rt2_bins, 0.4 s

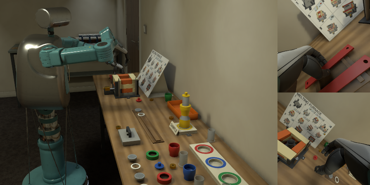R 497 -37 264, -8 7 -99, 100 -3 -8, 49, tips 15 14 124, 21 79 126, 4 79 126. L 565 469 31, 0 1 -100, -100 -1 0, 19, tips 15 -29 124, 21 -63 125, 4 -64 125. Base. Camera 182 -1869 699, 22 92 -32, 97 -23 -1

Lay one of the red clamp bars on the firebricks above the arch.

0 128 128 128 128 128 128 124 128 128 128 128 128 128 128 128 128 121 98 174 128 128 128 244 128 128 128 128 128 128 128 128 128 128 128 128
